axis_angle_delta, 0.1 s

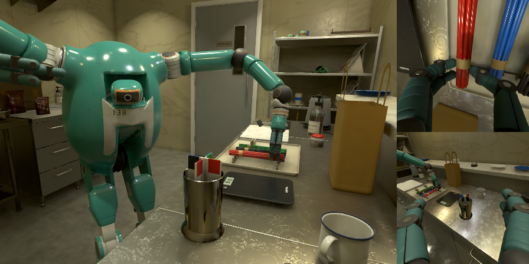R 506 -297 351, 39 91 -15, 92 -39 -1, 126, tips 0 -75 146, 12 74 147, -12 74 147. L 488 420 57, 15 -27 -95, -47 82 -31, 20, tips 0 19 145, 12 -18 146, -12 -18 146. Base. Camera 1012 -350 350, -77 59 -23, 61 80 1

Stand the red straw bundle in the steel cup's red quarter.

right position: 0.0 0.0 0.0; index: 0.0 0.0 0.0; middle: 0.0 0.0 0.0
left position: 0.3 -0.7 4.4; rotation: 0.55 -0.69 -0.47 2.7; gripper: 0.4; thumb: 0.0 -0.8 -0.3; index: 0.0 0.7 -0.2; middle: 0.0 0.7 -0.2
base: 0.0 0.0 0.0
